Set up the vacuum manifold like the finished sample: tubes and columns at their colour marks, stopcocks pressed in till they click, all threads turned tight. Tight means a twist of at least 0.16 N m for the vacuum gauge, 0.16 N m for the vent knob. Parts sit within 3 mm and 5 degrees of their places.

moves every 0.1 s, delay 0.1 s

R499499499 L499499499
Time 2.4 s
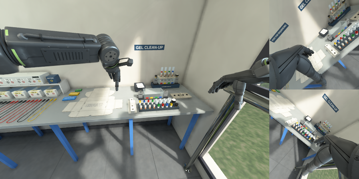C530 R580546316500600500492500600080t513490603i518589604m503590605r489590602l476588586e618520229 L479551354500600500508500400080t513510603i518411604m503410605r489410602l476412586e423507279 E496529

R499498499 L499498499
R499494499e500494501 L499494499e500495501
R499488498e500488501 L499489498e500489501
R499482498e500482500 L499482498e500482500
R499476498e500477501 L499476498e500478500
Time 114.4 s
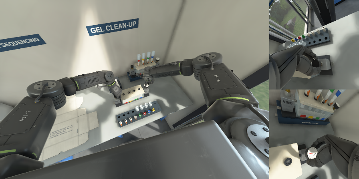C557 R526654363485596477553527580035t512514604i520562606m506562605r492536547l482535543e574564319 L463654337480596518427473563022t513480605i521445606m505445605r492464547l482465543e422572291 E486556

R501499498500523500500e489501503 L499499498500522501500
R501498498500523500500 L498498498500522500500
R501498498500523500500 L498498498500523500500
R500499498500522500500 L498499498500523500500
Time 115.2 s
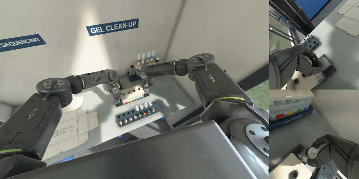C557 R526654363475596488587527541035t512514604i520562606m506562605r492536547l482535543e569565321 L463654337492596526471472592022t513480605i520445606m505445605r492464547l482465543e427571294 E486556

R500498497500524500500e486496504 L498498498500525501500e512491506
R500498497500526500500e485495504 L498498498501526501500
R500498498500522500500 L498499498500521500500
R500498498500515500500 L499498498500514500500
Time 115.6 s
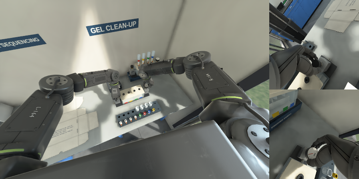C557 R526654362473596495595527518035t512514604i520562606m506562605r492536547l482535543e566564322 L463654337498596527495473596022t513480605i520445606m505445605r492464547l482465543e430569295 E486556

R500498498500508500500 L499498498500508500500
R500498498500506500500 L499498498501505500500
R500498498500505500500 L499499498501504500500
R500498498500505500500 L499499498500504500500
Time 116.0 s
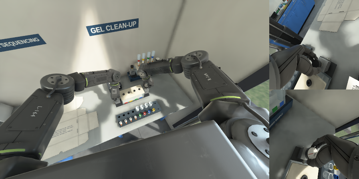C557 R526654362473596499596527504035t511514604i520562606m506562605r492536547l482535543e564564322 L463654337502596527509473596022t513480605i520445606m505445605r492464547l482465543e430569295 E486556

L499498499500503500500
Rt504514498m499496499
hold
hold
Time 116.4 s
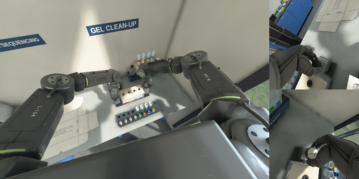C557 R526654362473596500596527499035t512514604i520562606m505562605r492536547l482535543e564564322 L463654337503596527512473596022t513480604i520445606m505445605r492464547l482465543e431569295 E486556

R501499499t502508499i499495499m500497500 L499499498t501494499i499504499m500502499
R501499500500499501500t500501500i500499500m501500500 L499499498501499500500t500499500i500501500m500501500
R501499500500496501500t499499500i500501500m501501500 L499499498501496500500t500501500i500499500m500499500
R500499500500492501500t500499500i500502500m500502500e499497501 L500499498501492500500t500501500i500498500m500498500
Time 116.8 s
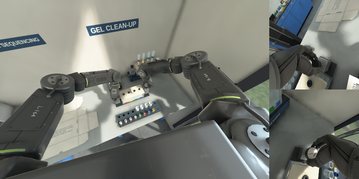C557 R526654362473596500596527500036t512513605i520562606m505562605r492536547l482535543e564564322 L463654337503596527512473595023t513481605i520444606m505445605r492464547l482465543e431569295 E486556

R500499500501482500500t500499500i500503500m500503500 L500499498501482500500t500502500i500498500m500497500
R499499500500471500500t500498500i500503500m500503500 L501499498500471500500t500502500i500497500m500497500e496501498
R499499500500456500500i500503500m500503500 L502499499500456500500t500503500i500497500m500497500
R499499501500443500500 L503499500500443499500
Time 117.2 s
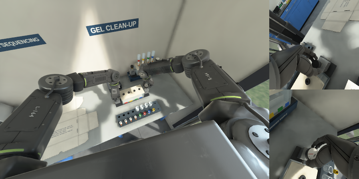C557 R526654363473596493593528523042t512510605i520565606m505565605r492536547l482535543e566562322 L463654337496596528488472595029t513483605i521441606m505441605r492464547l482465543e428569295 E486556

R498499501500435500500t500501500i500502500r500498502l500499503 L503499500500435499500t501500500i500497500m500498500r500501502l500500501e481501494
R497499500500433500500m500501500r500498505 L502499500500432499500t500498500r500502503l500501503
R496499500500432500500r500499504l501499505e521498494 L501498501500432499500i499499500r500502506l501502504
R497499500500432500500r500500506e523503492 L501499502501432499500l501501504
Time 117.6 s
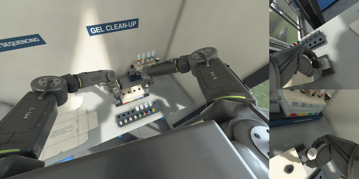C556 R526654363483596478559528576044t512510605i520567606m505567605r492534549l481534545e571560321 L463654337480596520432472568032t513484605i521439606m505439605r492465549l482466544e423569293 E486556

R497499499500432500500l501499503 L501499502501432499500l500500503e480486495
R497499498501432500500l500499502e515503494 L500499502500431499500r500500502l500500502
R497499498501432501500r500500502 L499498501500431499500r500500502e490477500
R497499498500432501500e506505497 L499499501500432499500l500500501e491485498
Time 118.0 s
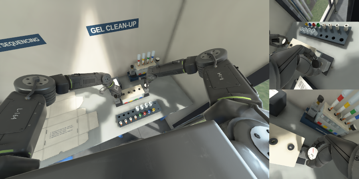C556 R525654363508596473476528593044t512511605i520567606m505567605r492534555l482533549e579560319 L463654338472596497405471487031t513483605i520438606m505439605r492466554l482467548e415562291 E486556

R497499498500433501500 L499499500500433498500l500500501e488498494
R498499498500434501500 L499499501501434498500e488508492
R498499497501433501500 L498499501501433499500
R498499495501432501500 L497499501501432500500
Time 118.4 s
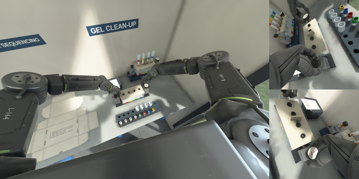C556 R525654363525596486417528548044t512511605i520567606m505567605r492534556l482533550e579564318 L463654338483596477443472423031t513483605i520438606m505439605r492466555l482467549e411562289 E486556

R499499495500431501500 L497498501501431500500
R500499495500430500500e478517504 L497498500502430500500e507515500
R500499495500430500500e473512506 L496499499501430500500
R500499495500431500500e469506508 L496500498501431500500e517511506
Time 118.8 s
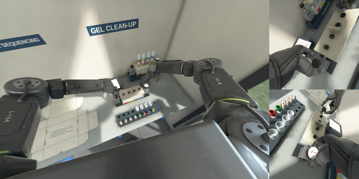C556 R525654363527596506406528482044t512511605i520567606m505567605r492534556l482533550e576569318 L463654338502596472507472404031t513483605i520438606m505439605r492466555l482467549e411566288 E486556

R501499496500431500500e468503508 L496500497500431500500e522506510
R502498497500431500500e469501507 L497500496500431500500e528495514
R503498498500433499500e471498507 L498499496500433500500e529494514
R504498498500436499500e473494506 L499499496500436501500e528493513
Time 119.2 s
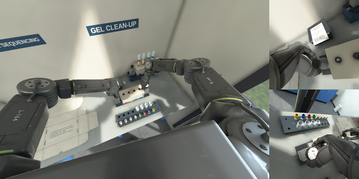C556 R525654362511596525458528414044t512511605i520567606m505567605r492534556l482533550e565570321 L462654338524596486581472448031t513483605i520438606m505439605r492466555l482467549e420567292 E486556

R503499499500446499500e479494505 L499499496499446501500e524497509
R502498499500458499500 L500499496499458501500e518498506
R501499499500472499500e488494503 L500499497500472500500e512499504
R501499499501482499500 L500499497500482500500
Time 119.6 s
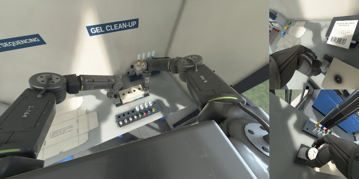C557 R526654362496596527511528405044t512511605i520567606m505567605r492534556l482533550e561568322 L462654338528596501596472500031t513483605i520438606m505439605r492466555l482467549e425566294 E486556

L499499498
R500499499500496500500
L500499499500499500500
hold
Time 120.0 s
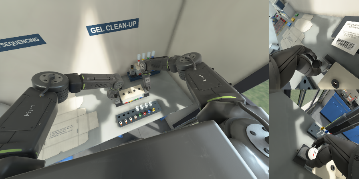C556 R526654362492596527526528408044t512511605i520567606m505567605r492534556l482533550e559566322 L462654338527596505595472515031t513483605i520438606m505439605r492466555l482467549e426566295 E486556

hold
hold
R499499498t501505500i500494500m500495500 L499500499500501500500t500494500i500507500m500505500
R499499497501501499500
R499499497501502499500t500505500i500494500m500495500 L499500499500502500500t500497500i500507500m500505500
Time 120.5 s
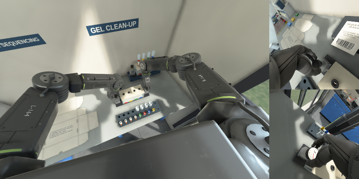C556 R526654362492596527526528408038t513513605i520563606m505564605r492534556l482533550e559566322 L462654338527596505595472515026t513481605i520443606m505442605r492466555l482467549e427566295 E486556

R499499498500504500500t500500499i500493500m501500500 L499500499500505500500t500500499i500503499m500505500
R499499498500514500500t500505499i499497499m500499499 L499500499500514500500t500495499i500504499m500501500e500495501
R498499498500526500500t501510499i499495499m500496499r500500498l500501499 L500500500500526500500t501489498i500506498m500502499r500500499
R498499499501542500500t501513499m499495499l501500498e505502499 L500499502500542500500t501484497i499508498m500503498r500500497l501500498
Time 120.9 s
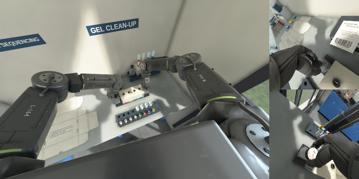C556 R526654362495596527517528406037t512513604i521561606m506563605r492534556l482533550e559566322 L462654338527596502596473506025t513482605i520444606m505444606r492466555l482467549e426565295 E486556

R497499499501556500500t501509499m500497500r500500497 L501499502500556500500t501484496m500505498
R496499499501564501500t501509499i499495499l501500498 L501499502500564500500i499509498e478501492
R496499500500567501500m500496499r500500498l500500498e521499496 L501499502500567500500t502486496r500500498l500500498
R497499501500568501500t502510499i499494499r500500498e522494496 L502499501500568500500r500500498
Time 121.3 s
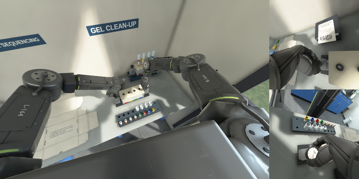C556 R525654362513596525457529415036t512514605i520562606m505563605r492534553l483533547e563567322 L462654338523596484580473446023t512479605i520444606m505444605r492466552l483467548e422562294 E486556

R498499501500569501500t502511498r500500498l500500498 L502499501500568500500
R498498502501569501500t501513498i499494499m500495499r500500498 L503499500500568499500r500500498l500500498e483495493
R499498502501569501500r500500498l500501498 L503499499500568499500e483501492
R500499502500568500500t501512498i499493499r500500498e514483498 L503499498500569499500
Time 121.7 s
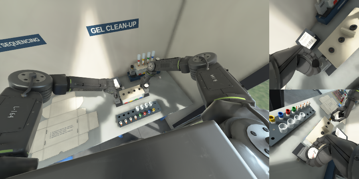C556 R525654363527596508408528474035t513514605i520562606m505563605r492534550l482533545e572564320 L463654339504596472515472405023t513480604i521444606m505444605r492466550l482467545e416561292 E486556

R501499502500568501500r499501498e513488498 L503499497500569500500r499499498l500499498e491505494
R501499501500567501500e511492497 L503499497501568500500
R502498501501567501500i498492498l500501499e511498496 L503499496500566500500
R502499501501567500500 L502499496500566500500
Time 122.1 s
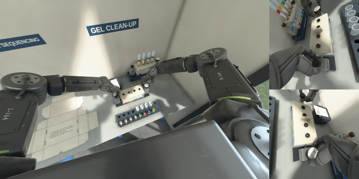C557 R525654363524596486417528548035t513515604i521562606m505563605r491535548l482534544e577559319 L463654338482596478441472424023t513479604i521444606m505444605r491465548l482466543e412561290 E486556

R502499500501568500500t501511498r500501499 L502499495500567499500t501487497i498510497r500499499l500499499
R503499500501569500500 L501499495500568499500
R503498500501570500500 L500499494500569499500
R504498499501570500500 L500499494500570500500e523517506
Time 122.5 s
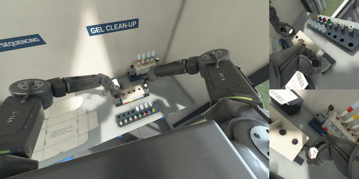C557 R525654363507596473477528593035t512515604i520562605m505563605r491535548l482535543e579560318 L463654338472596497405472488023t513480604i520444606m505444605r491464547l482465542e412568288 E486556

R504498498501570500500 L499499494500570500500e528510510
R503498497501569500500e480510505 L498499495500570500500e531503513
R503498497500569500500e476507506 L497499495500569500500e530500512
R502498496500569499500 L497499496500569500500e529499510
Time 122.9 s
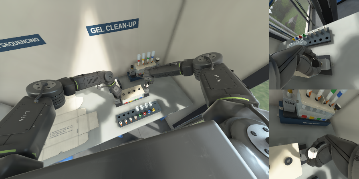C557 R526654363482596479561528574035t513514604i520562605m505563605r491535547l482535543e574564319 L463654337482596520434473570023t512480605i520444606m505444605r491464547l482465542e422571292 E486556

R502498495500567499500e472502507 L496499497500567501500e527496510
R501498495500556500500e474497507 L497498497500557501500e522492509
R501498496500543500500e478495506 L497498498500543501500
R500498497500530500500 L498498498500530500500
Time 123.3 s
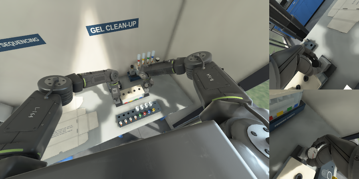C557 R526654362473596494593528522035t513514604i520562605m505563605r491535547l482535543e567564321 L463654337497596527490473596023t512480605i520444606m505445605r491464547l482465542e428570294 E486556

R500498497500520500500 L498499498501520500500
R500498498500511500500 L498499498501512500500
R500498498500505500500
hold
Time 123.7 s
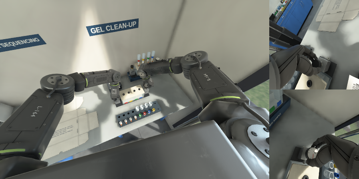C557 R526654362473596500596527500035t513514604i520562605m505562605r491535547l482535543e564564322 L463655337504596527513473595023t512480605i520444606m505445605r491464547l482465542e430569295 E486556

hold
R500498498500499500500t500510499i499495499m500496499 L499499498500499500500t502489498i499507499m500503499
R500498498500498500500t500504500i500498500m500498500 L499499498501498500500t501496499i500503499m500501499
R500498498500496500500t500499500i500501500m500501500 L499499498501496500500t500501500i500499500m500499500
R500498499500492500500t500499500 L499499498501492500500t500501500m500499500
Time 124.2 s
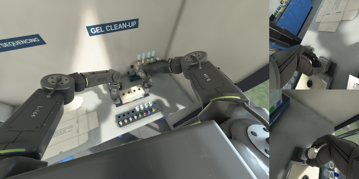C557 R526654362473596500596527500036t513513605i520562605m505562605r491535547l482535543e564564322 L463655337503596527512473595023t512481605i520444606m505445605r491464547l482465542e430569295 E486556

R499498499500482500500t500499500i500502500m500502500 L500499498500482500500t500501500i500498500m500498500
R499499500500471500500t499498500i500503500m500503500 L501499499500470500500t500502500i500497500m500497500e497502498
R499499501500455500500m500503500e509492500 L502499499500455499500t501503500i500496500m500496500
R499499501500443500500 L502499500500443500500
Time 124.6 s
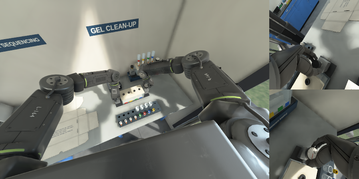C556 R526654363474596493593527524041t513511605i520565605m505565605r491535547l482535543e566563322 L463654337496596528488472595029t512483605i520441606m505442605r491464547l482465542e429569295 E486556

R498499501500435500500t500501500i500502500r500499502l500499502 L503499500500436499500t501500500i500497500r500500502l500501503e481501494
R497499500500433500500m500501500r500499503l500499503e521497495 L502499500500433499500i500499500r500501503
R497499500500432500500 L502498501500432499500r500501506l501502505
R497499500500432500500r500499505l501498503 L501498502500432500500t500499499r500501505l500501502
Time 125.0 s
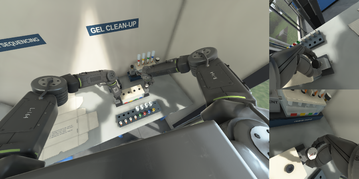C556 R526654363486596476551528581043t513511605i520567605m505567605r492534550l482534545e573560321 L463654338478596518426472561032t513484605i520438606m505439605r491465549l481466545e421568292 E486556

R497499500500432501500l501498503e518501493 L501499502500432500500r500500503l501502503e479487493
R497499499500432501500r500500504 L500499502501431499500t500499500r500500502
R497499498500432501500r500500502e510504496 L499499502501431499500r500500502l501501502
R497498498501432501500l500501501 L499499501500431499500e490483498
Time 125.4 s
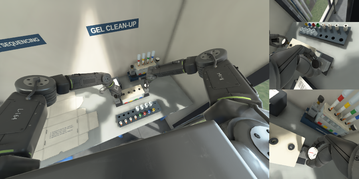C556 R525654363505596472485528595043t513511605i520567605m505567605r492534554l482532548e578560319 L463654338471596499404471497031t513483604i520438606m505439605r492466553l482468548e416565291 E486556

R497498497501432501500r500500501 L499499500500432499500e489497495
R498498498501432501500 L499499500500432499500l500499501e488507492
R498499497500431500500l500500501 L498499501501431499500r500501501
R498499496500431500500 L497499501502430499500
